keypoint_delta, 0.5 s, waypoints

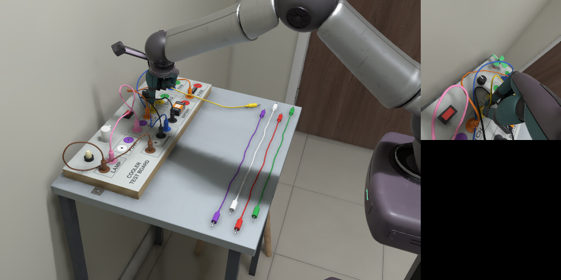R -112 645 1009, -14 99 2, 7 -1 100, 0, tips 15 38 125, 16 53 126, 6 43 70, -10 40 61, -21 39 56. Base. Camera 1534, 4 61 79, 100 -7 0

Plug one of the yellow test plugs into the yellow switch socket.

R501512500500500499501500499t501514496i502486495m500500495r500501496l500501497 B500500500
